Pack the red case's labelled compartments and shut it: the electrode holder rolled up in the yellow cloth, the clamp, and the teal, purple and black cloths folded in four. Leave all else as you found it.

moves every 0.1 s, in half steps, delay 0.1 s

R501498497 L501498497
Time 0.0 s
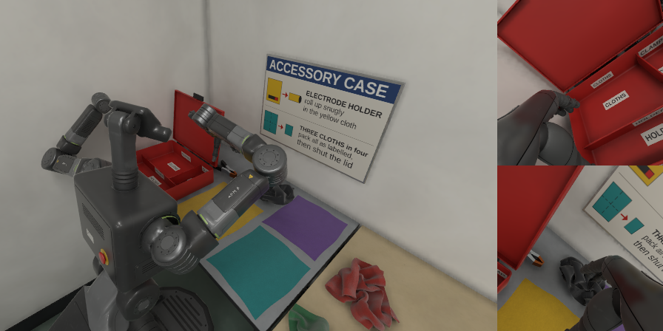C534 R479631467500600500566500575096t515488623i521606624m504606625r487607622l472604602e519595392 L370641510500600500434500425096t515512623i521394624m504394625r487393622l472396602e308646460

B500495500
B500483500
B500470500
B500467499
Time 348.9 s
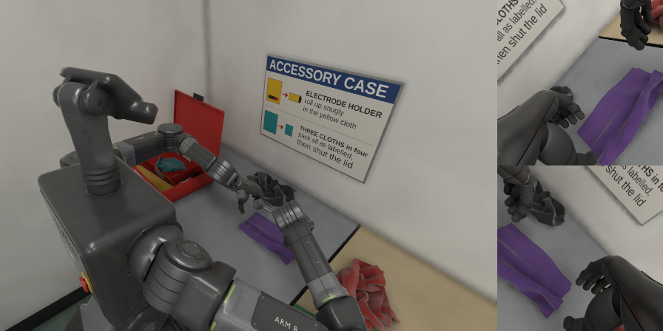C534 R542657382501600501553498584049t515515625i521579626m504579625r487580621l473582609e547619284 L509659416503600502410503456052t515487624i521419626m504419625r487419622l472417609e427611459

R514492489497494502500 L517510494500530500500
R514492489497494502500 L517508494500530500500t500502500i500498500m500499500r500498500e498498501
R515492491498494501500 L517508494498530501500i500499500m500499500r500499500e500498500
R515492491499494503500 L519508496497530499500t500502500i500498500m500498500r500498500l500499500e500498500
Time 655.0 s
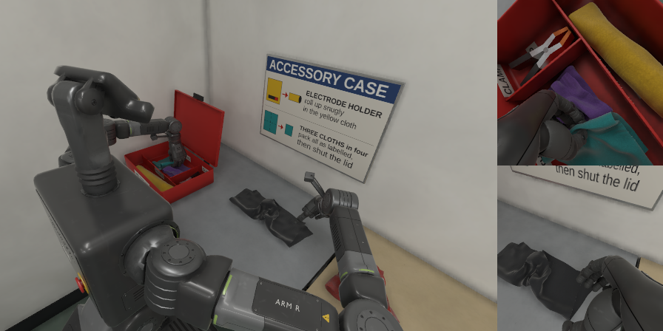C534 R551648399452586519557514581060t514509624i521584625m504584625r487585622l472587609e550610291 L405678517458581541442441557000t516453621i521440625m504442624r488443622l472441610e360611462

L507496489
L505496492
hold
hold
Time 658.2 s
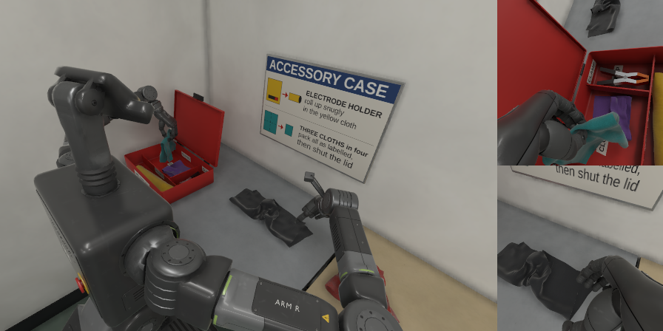C534 R551647399452586519557514581060t514509624i521584625m504584625r487585622l472587609e550610292 L403642516480598501402480496000t515453620i521440625m504442624r488443622l472441610e346603457

L500494496503468489500
L497496499505468492500
L497496499505468492500
L497498499505466492500
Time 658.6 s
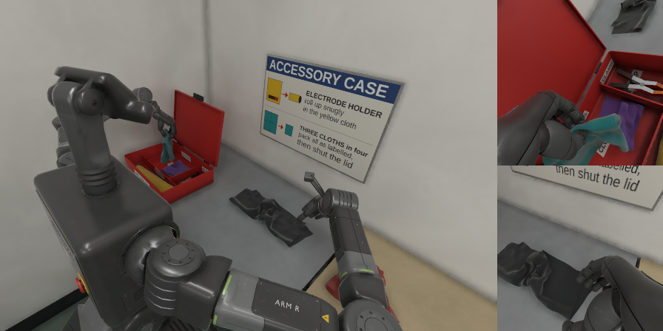C534 R551647399452586519557514581060t514509624i521584625m504584625r487585622l472587609e550610292 L403641516488599499405488470000t515453620i521440625m504442624r488443622l472441610e339603452

L497498499506466491500
L497498499508470493500
L497496499504482495500
hold
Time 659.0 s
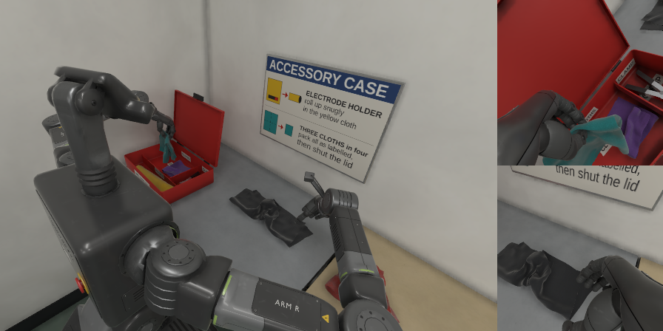C534 R551647398452586519557514581060t514509624i521584625m504584625r487585622l472587609e550610292 L403641516493600500413494452000t515453620i521440625m504442624r488443622l472441610e335602449

L502498499500498500500
hold
L501498497
hold
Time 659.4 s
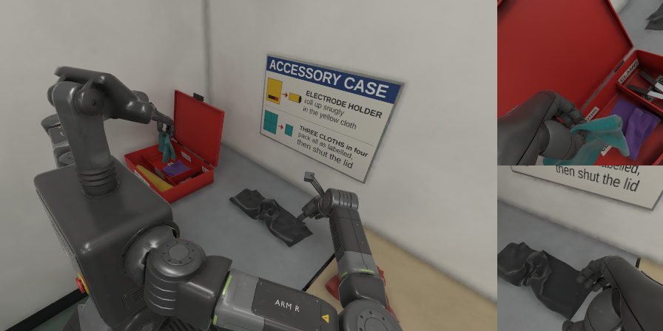C534 R551647399452586519557514581060t514509624i521584625m504584625r487585622l472587609e550610292 L403641516493600500414494450000t515453620i521440625m504442624r488443622l472441610e334602448

L499498498500498500500
L499498498503486498500
L497498499504474495500
L497498499505468492500
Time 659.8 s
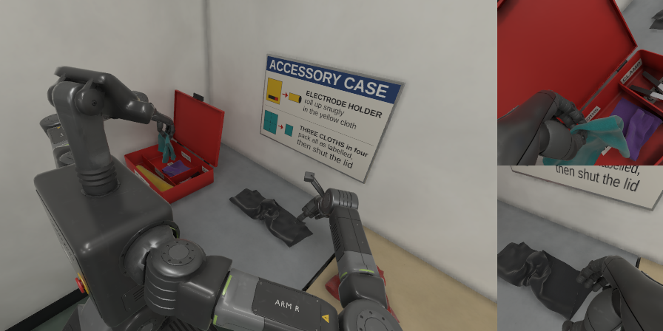C534 R551647399452586519557514581060t514509624i521584625m504584625r487585622l472587609e550610292 L402642516494600501417495445000t515453620i521440625m504442624r488443622l472441610e334602448

L497496499505466492500
L497496499506466491500
L497498499506466491500
L497498499506468494500
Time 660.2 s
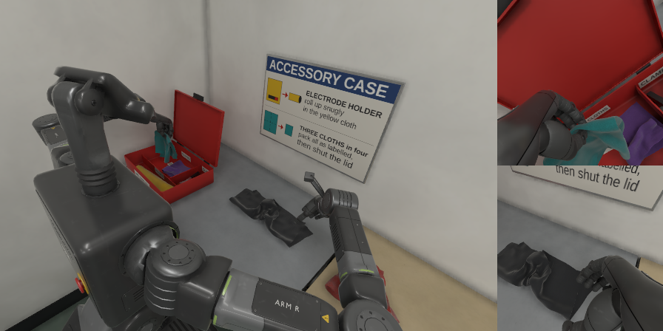C534 R551647398452586519557514581060t514509624i521584625m504584625r487585622l472587609e550610292 L402641517499600504432503426000t515453620i521440625m504442624r488443622l472441610e330602444

L498498501506468494500
L498498501505468492500
L496500500505466492500
L495502503509466495500
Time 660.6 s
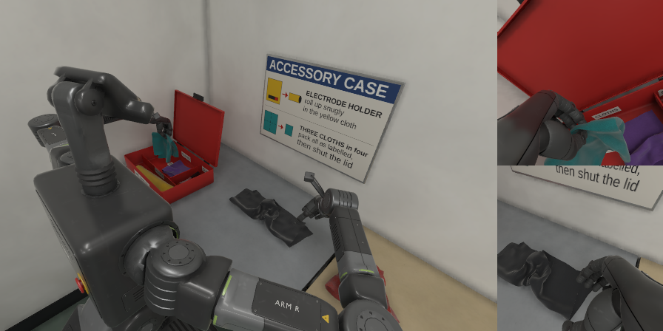C534 R551647398452586519557514581060t514509624i521584625m504584625r487585622l472587609e550610292 L401641517503600508455509411000t515453620i521440625m504442624r488443622l472441610e328601442

L492504507511468498500
L491504508511468498500
L492504510512468500500
L490506511512468500500
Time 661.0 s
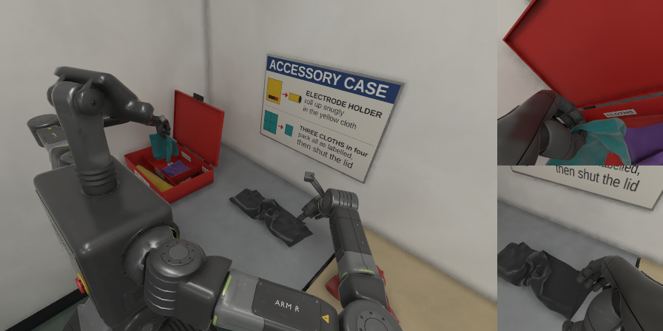C534 R551647398452586519557514581060t514509624i521584625m504584625r487585622l472587609e550610292 L399643520502599517477517404000t515453620i521440625m504442624r488443622l472441610e328601442

L490508511513468499500
L488506512513468499500
L489504513513468499500
L489506513512468500500
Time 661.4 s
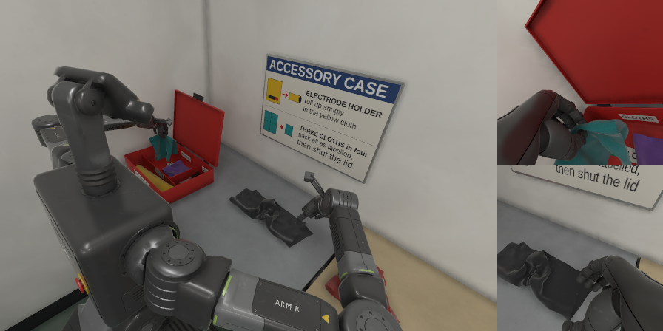C534 R551647398452586519557514581060t514509624i521584625m504584625r487585622l472587609e550610292 L397644522498597525496525403000t515453620i521440625m504442624r488443622l472441610e329602443

L490508511512470500500
L490506511513468502500
L489506513514468501500e523506523
L487510517513468502500e526502524
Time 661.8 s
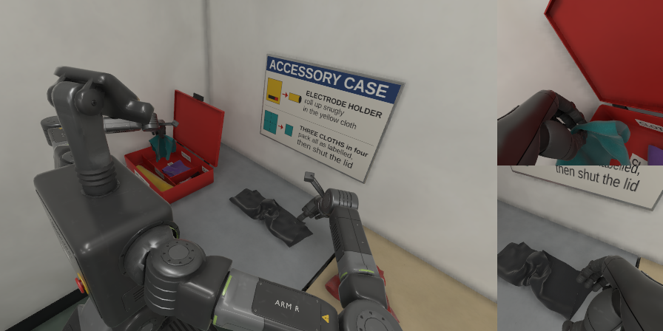C534 R551647398452586519557514581060t514509624i521584625m504584625r487585622l472587609e550610292 L395646525492594532518533407000t515453620i521440625m504442624r488443622l472441610e333604447

L485512521514470503500
L481518526515470505500
L475524529514470508500
L475524532514470508500
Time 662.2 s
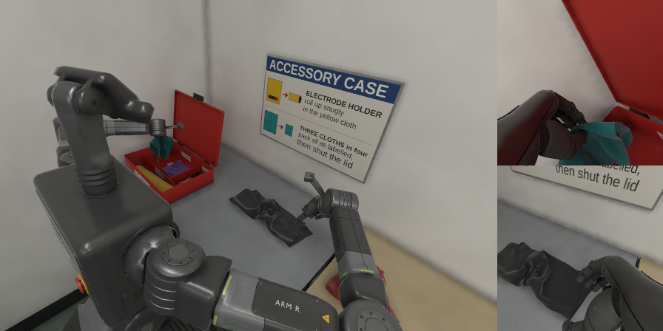C534 R551648398452586519557514581060t514509624i521584625m504584625r487585622l472587609e550610292 L391649531482590539537543418000t515453620i521440625m504442624r488443622l472441610e339605452

L476524531514472508500
L479526527514478508500
L483530522514484508500
L488526514511492507500
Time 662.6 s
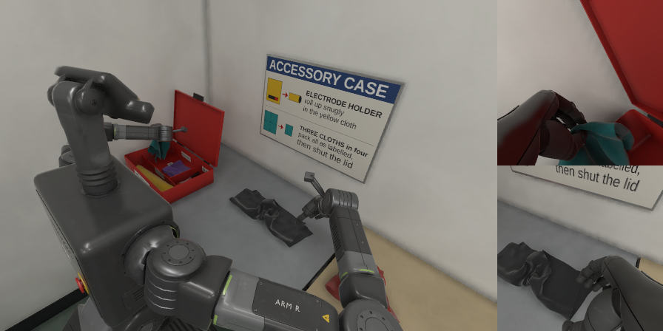C534 R551648399452586519557514581060t514509624i521584625m504584625r487585622l472587609e550610292 L385655537470585543548553430000t515453620i521440625m504442624r488443622l472441610e346609456

L492522507508498505500
hold
L499502498
hold
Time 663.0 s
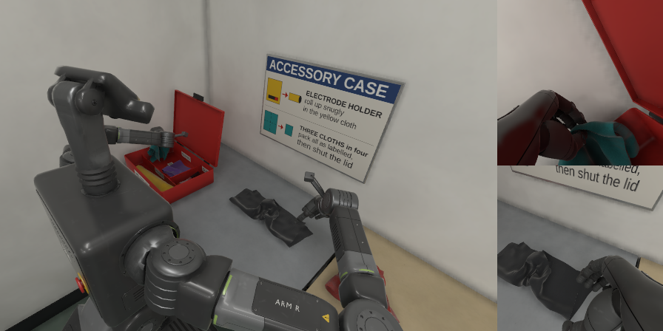C534 R551647399452586519557514581060t514509624i521584625m504584625r487585622l472587609e550610292 L384659539466582546548557434000t515453620i521440625m504442624r488443622l472441610e349611458

hold
hold
hold
hold
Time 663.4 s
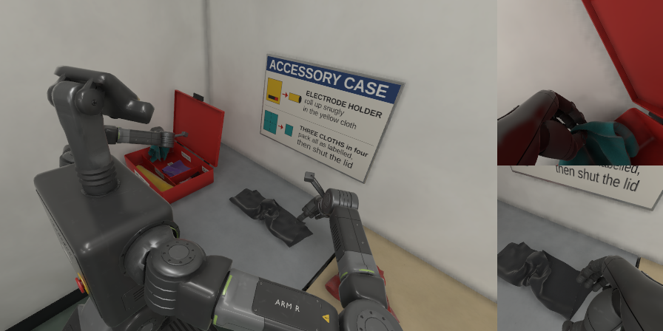C534 R551648399452586519557514581060t514509624i521584625m504584625r487585622l472587609e550610292 L384659539466582546548557434000t515453620i521440625m504442624r488443622l472441610e349611458

hold
hold
hold
hold
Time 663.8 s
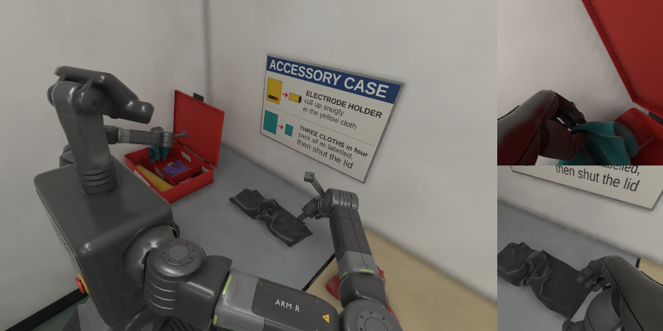C534 R551648399452586519557514581060t514509624i521584625m504584625r487585622l472587609e550610292 L384659539466582546548557433000t515453620i521440625m504442624r488443622l472441610e349611458

hold
L499496498496498498500
L501494497491498494500
L501494497487500489500
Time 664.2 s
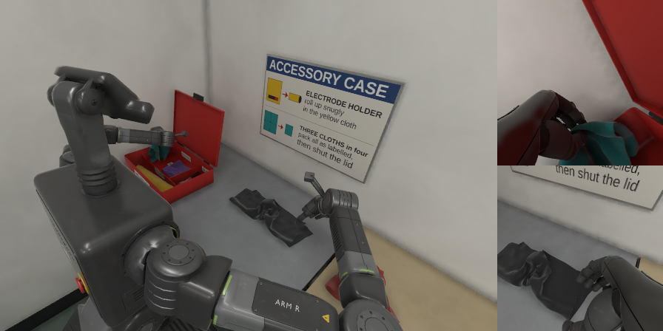C534 R551648399452586519557514581060t514509624i521584625m504584625r487585622l472587609e550610292 L384659539468584544550554432000t515453620i521440625m504442624r488443622l472441610e349611458

L501492497483500487500
L501492497479500485500
L502492496478498483500
L503490498478498483500
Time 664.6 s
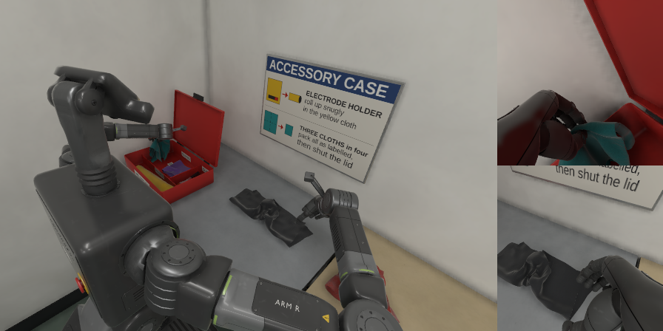C534 R551647399452586519557514581060t514509624i521584625m504584625r487585622l472587609e550610292 L385658538476591533554541426000t515453620i521440625m504442624r488443622l472441610e348609457

L503492498478500483500
L502492496477500481500
L502492496477498481500
L502492496478498483500
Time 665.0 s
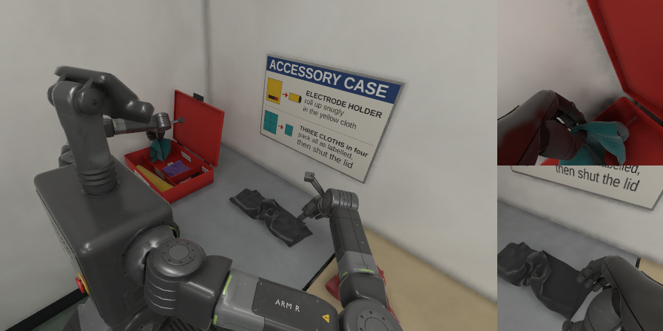C534 R551647399452586519557514581060t514509624i521584625m504584625r487585622l472587609e550610292 L386657537489598515559519422000t515453620i521440625m504442624r488443622l472441610e347607457

L502492496478500483500
L502492496478500483500
L502492499478498483500
L502494496476498484500
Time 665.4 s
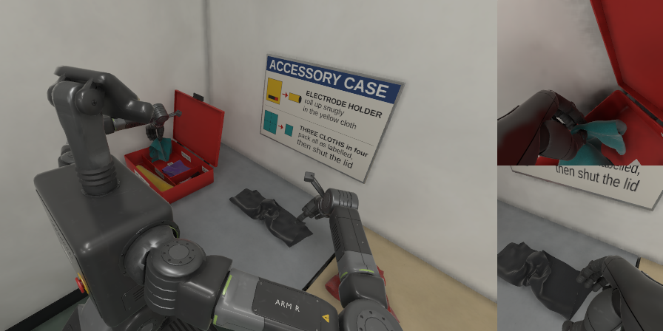C534 R551647399452586519557514581060t514509624i521584625m504584625r487585622l472587609e550610292 L387656537501600499561498421000t515453620i521440625m504442624r488443622l472441610e348607458

L502494496476500484500
L501494497479500485500
L501494497482498485500
L502494496486498488500
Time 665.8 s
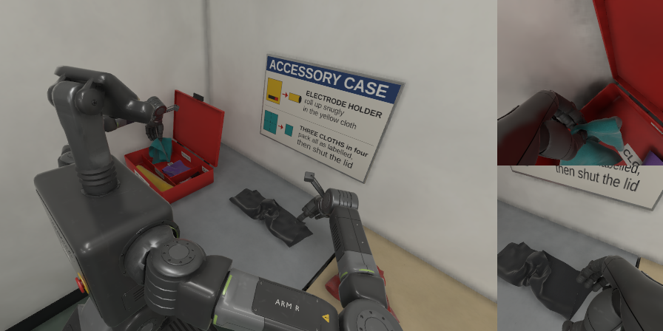C534 R551648399452586519557514581060t514509624i521584625m504584625r487585622l472587609e550610292 L387656536511598485560481422000t515453620i521440625m504442624r488443622l472441610e350606459

L501494497489500490500
L499496498494500494500
hold
L501496497
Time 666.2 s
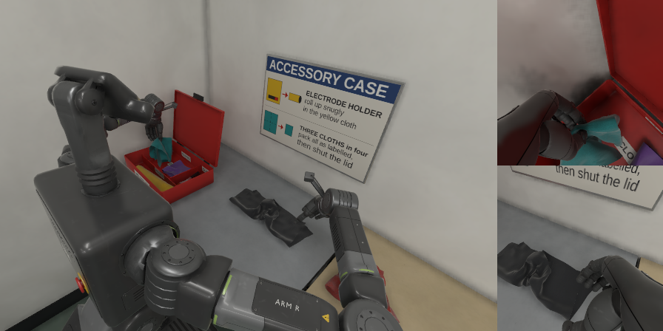C534 R551648399452586519557514581060t514509624i521584625m504584625r487585622l472587609e550610292 L388655535517596478559472424000t515453620i521440625m504442624r488443622l472441610e352606459

hold
hold
hold
hold
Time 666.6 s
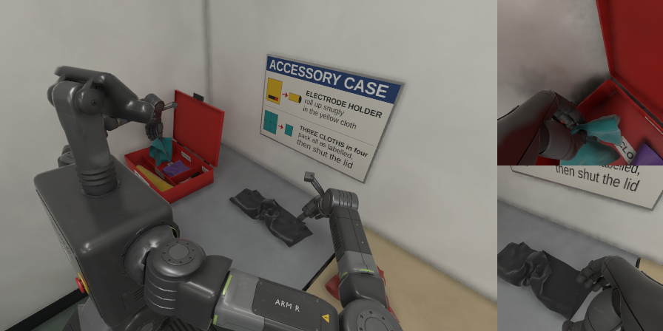C534 R551648399452586519557514581060t514509624i521584625m504584625r487585622l472587609e550610292 L388655535517596478559472424000t515453620i521440625m504442624r488443622l472441610e352606459

hold
hold
hold
hold
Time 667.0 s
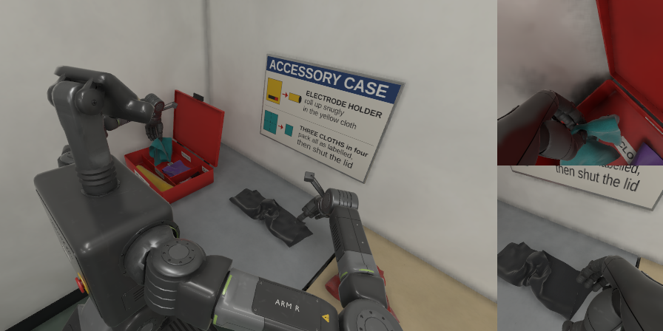C534 R551647399452586519557514581060t514509624i521584625m504584625r487585622l472587609e550610292 L388655535517596478559472424000t515453620i521440625m504442624r488443622l472441610e352606459

hold
hold
hold
hold
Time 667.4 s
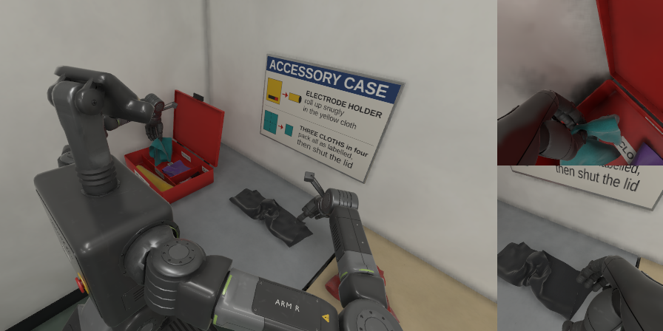C534 R551647399452586519557514581060t514509624i521584625m504584625r487585622l472587609e550610292 L388655535517596478559472424000t515453620i521440625m504442624r488443622l472441610e352606459

hold
hold
hold
hold
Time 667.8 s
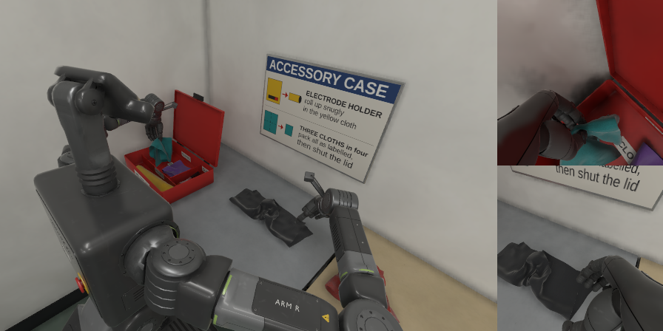C534 R551647399452586519557514581060t514509624i521584625m504584625r487585622l472587609e550610292 L388655535517596478559472424000t515453620i521440625m504442624r488443622l472441610e352606459

hold
hold
hold
hold
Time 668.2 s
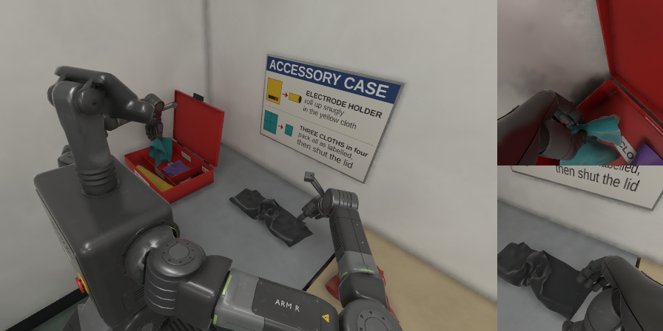C534 R551648399452586519557514581060t514509624i521584625m504584625r487585622l472587609e550610292 L388655535517596478559472424000t515453620i521440625m504442624r488443622l472441610e352606459

hold
hold
hold
hold
L506492491497506499500e501492502
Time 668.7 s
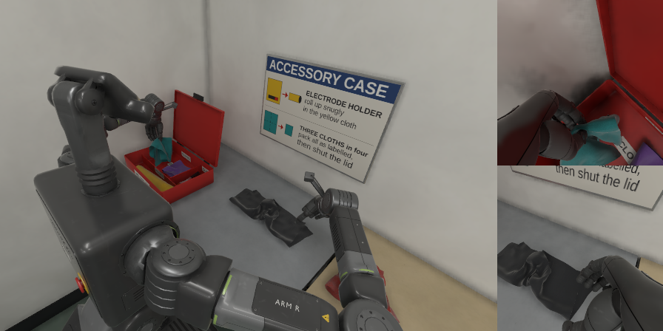C534 R551648399452586519557514581060t514509624i521584625m504584625r487585622l472587609e550610292 L388655535517596478559472424000t515453620i521440625m504442624r488443622l472441610e352606459

L511486484495512499500e497490499
L518478473491518496500
L522474466490522495500
L528470462487526494500
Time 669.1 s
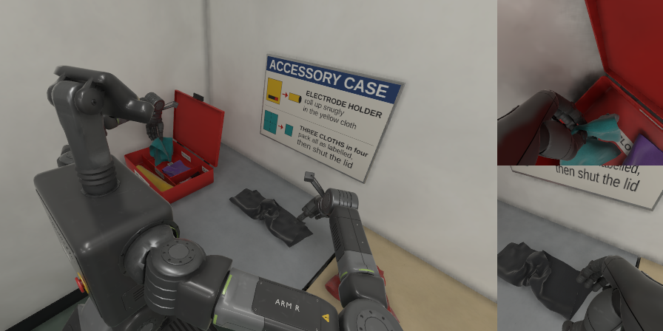C534 R551648399452586519557514581060t514509624i521584625m504584625r487585622l472587609e550610292 L391653532516595472551468420000t515453620i521440625m504442624r488443622l472441610e351605459

L530470461486528492500
L532468460486528492500
L528470462487528494500
L524474467488530496500
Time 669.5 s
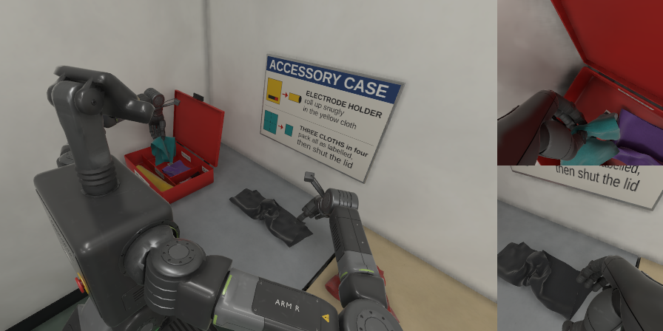C534 R551648399452586519557514581060t514509624i521584625m504584625r487585622l472587609e550610292 L397647523514591460533458416000t515453620i521440625m504442624r488443622l472441610e350604459

L519480474491532496500
L514488485492534498500
L510492489493534500500
L508494493496534500500
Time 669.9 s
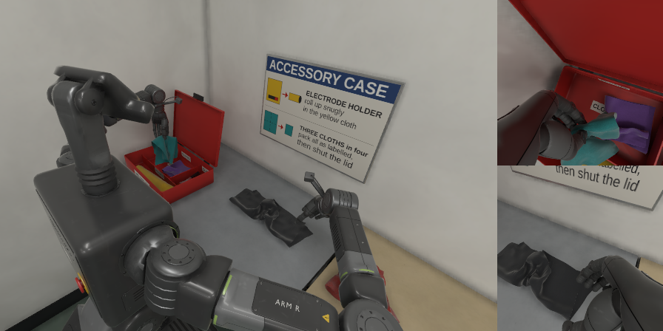C534 R551647399452586519557514581060t514509624i521584625m504584625r487585622l472587609e550610292 L400644519505588452512452413000t515453620i521440625m504442624r488443622l472441610e352603460

L508494493497532499500
L506494494497534499500
L505494492496534500500
L505494492496534500500
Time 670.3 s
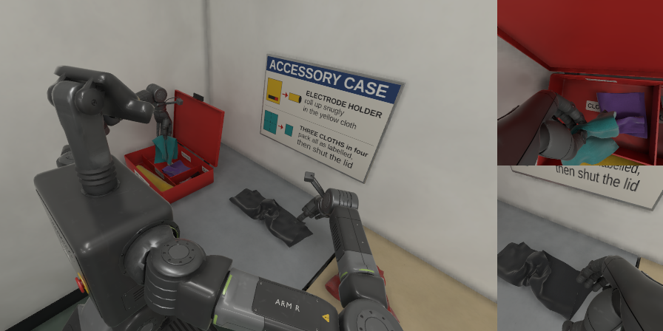C534 R551648399452586519557514581060t514509624i521584625m504584625r487585622l472587609e550610292 L401643518493586450491449414000t515452620i521440625m504442624r488443622l472441610e354603461

L506494491496534500500e509494504
L506494491496534500500e509492504
L506494491497532502500
L506494491498532501500
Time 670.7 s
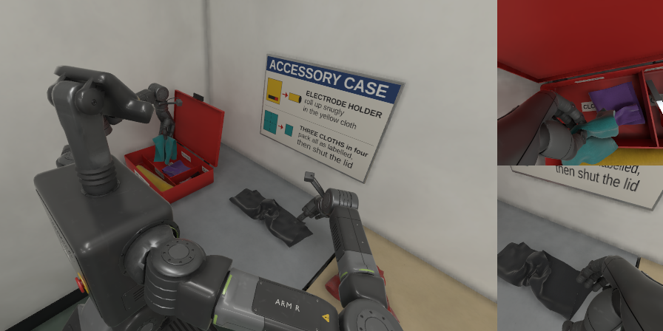C534 R551648399452586519557514581060t514509624i521584625m504584625r487585622l472587609e550610292 L402642517482585450473447420000t515452620i521440625m504442624r488443622l472441610e356602461

L506494491497534499500
L506496491496534500500
L506496494497534502500
L504496495498534501500
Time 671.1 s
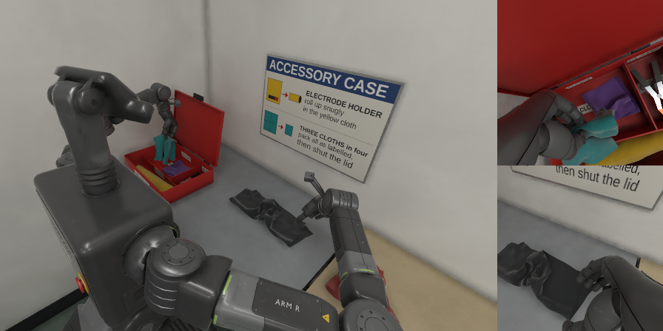C534 R551648399452586519557514581060t514509624i521584625m504584625r487585622l472587609e550610292 L403642515469583454455445430000t515452620i521440625m504442624r488443622l472441610e358602462

L502496496498534501500
L502498496499534503500
L502498496499532503500
L501498497500520500500
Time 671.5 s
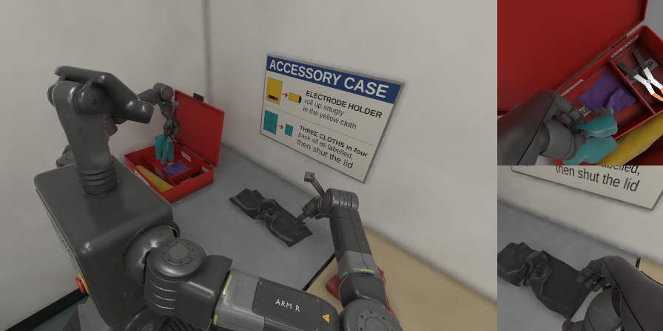C534 R551648399452586519557514581060t514509624i521584625m504584625r487585622l472587609e550610292 L403641515456582463439443445000t515452620i521440625m504442624r488443622l472441610e361602463

L501498497500506500500
hold
hold
hold
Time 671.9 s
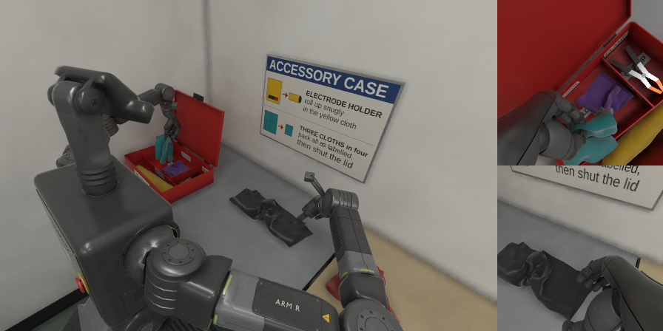C534 R551648399452586519557514581060t514509624i521584625m504584625r487585622l472587609e550610292 L403642515454582465436442449000t515452620i521440625m504442624r488443622l472441610e361602463

L501496497500514500500
L501496497499528503500
L502498496499534503500
L501498495499534503500
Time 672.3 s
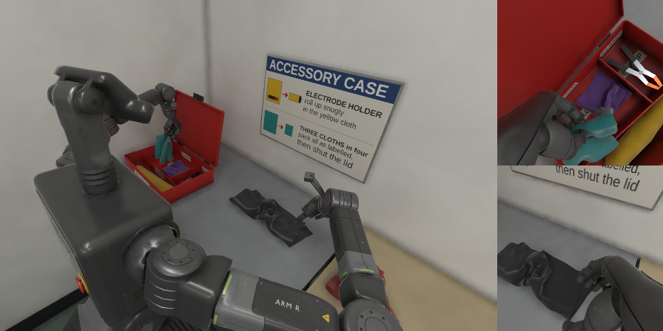C534 R551648399452586519557514581060t514509624i521584625m504584625r487585622l472587609e550610292 L403641516449581471431442458000t515452620i521440625m504442624r488443622l472441610e362603464

L501498495498534501500
L501496495498534501500
L502498496499534503500e503492501
L502498496499534503500
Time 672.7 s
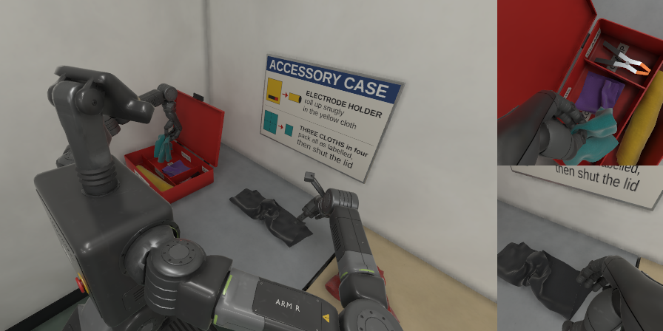C534 R551648399452586519557514581060t514509624i521584625m504584625r487585622l472587609e550610292 L403642516443580484423440476000t515452620i521440625m504442624r488443622l472441610e363602464

L500498496498534501500
L498498497498534501500
L494500501499534503500
L491502505500534504500
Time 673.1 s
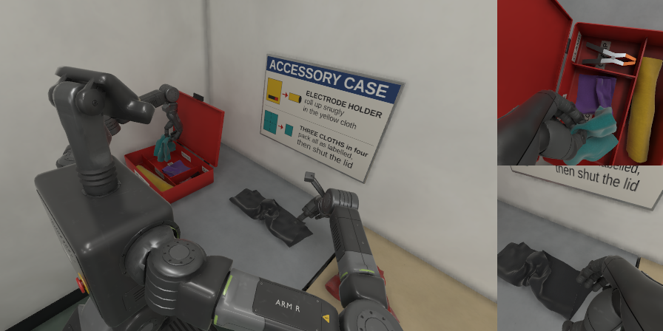C534 R551648399452586519557514581060t514509624i521584625m504584625r487585622l472587609e550610292 L404642516439579496421439494000t515452620i521440625m504442624r488443622l472441610e363602464

L489506509501534506500
L488508512503534505500
L487506513503534505500
L484506512501534506500
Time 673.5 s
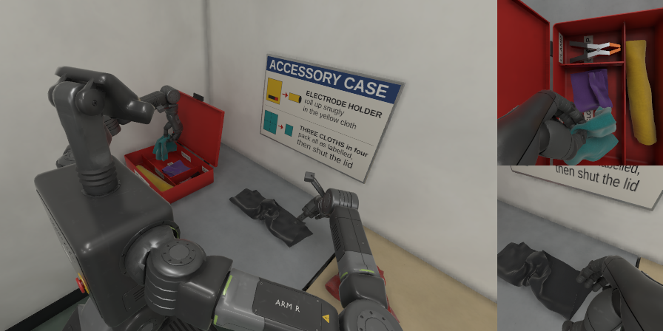C534 R551648399452586519557514581060t514509624i521584625m504584625r487585622l472587609e550610291 L402643519437577512424436513000t515452620i521440625m504442624r488443622l472441610e363602464

L484506512500532504500
L485508514502532503500
L485508514503534505500
L482508513503534505500
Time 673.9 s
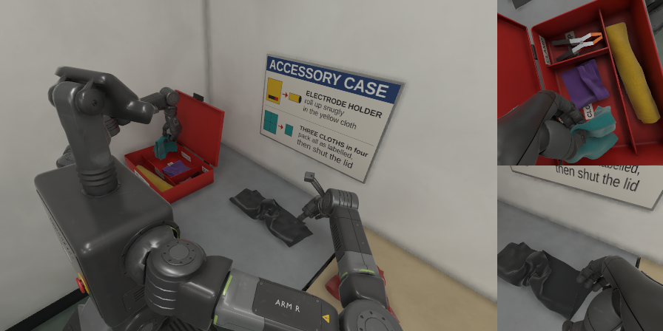C534 R551648399452586519557514581060t514509624i521584625m504584625r487585622l472587609e550610292 L398645523440574530433433532000t515452620i521440625m504442624r488443622l472441610e361603464

L479510515504530507500
L475514520505528509500t502492497
L473518525506524510500
L472520526508520509500
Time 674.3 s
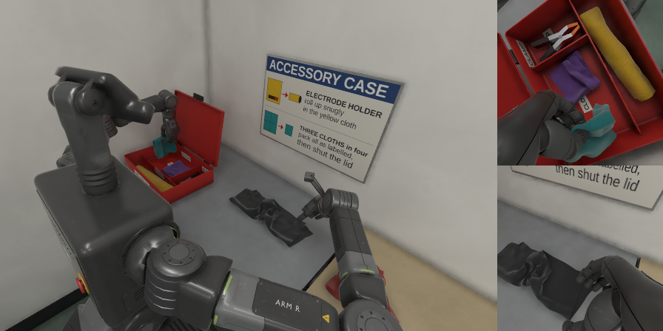C534 R551648399452586519557514581060t514509624i521584625m504584625r487585622l472587609e550610292 L395648527444571543444429542000t515452620i521440625m504442624r488443622l472441610e360604463

L474516523507514508500t502492497i499510497m500502499l501501500
L479510515506510506500
L488504507r500501500
L496500500501502502500m501503499
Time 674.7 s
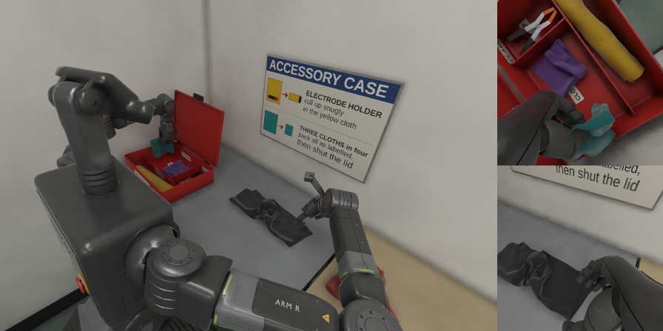C534 R551648399452586519557514581060t514509624i521584625m504584625r487585622l472587609e550610292 L389652533445565553453424545000t515452621i521440625m504441624r488444622l473442610e358605462

Lt502491497
hold
Lt502491496i499511496l500501500
Lt502491496m500504498r500501500
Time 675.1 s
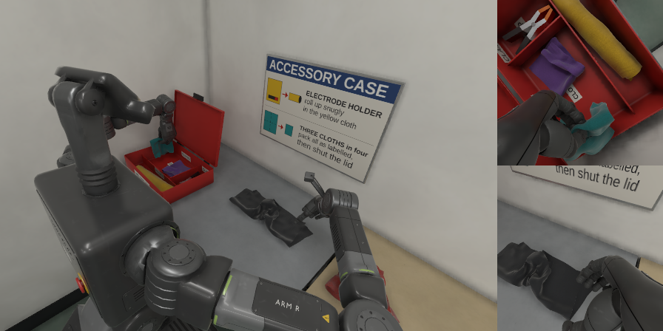C534 R551648399452586519557514581060t514509624i521584625m504584625r487585622l472587609e550610292 L389652533445565553454424545000t515451621i521439625m504441625r488444622l473442610e358605462

Li499512496
hold
hold
hold
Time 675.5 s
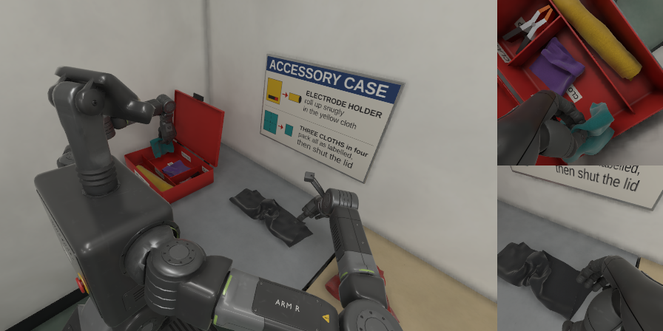C534 R551648399452586519557514581060t514509624i521584625m504584625r487585622l472587609e550610292 L389652533445565553454424545000t515451621i521439626m504441625r488445622l473443610e358605462

L497500502
L491504508499500498500
L484510512498500497500
L480514517497500495500
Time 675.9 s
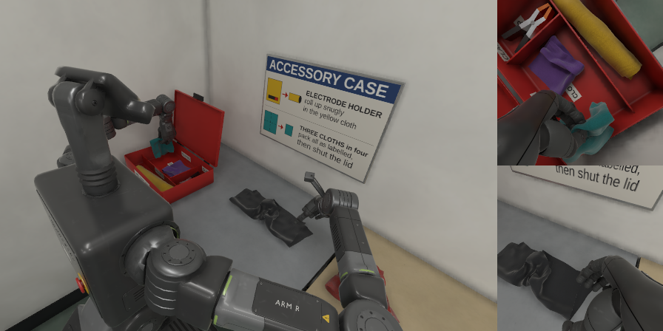C534 R551648399452586519557514581060t514509624i521584625m504584625r487585622l472587609e550610292 L388653534446565553453424545000t515451621i521439626m504441625r488445622l473443610e359605462

L478516518497500495500e507500503
L478518518497500495500e505498501
L483524515498500497500
L489530509498500497500
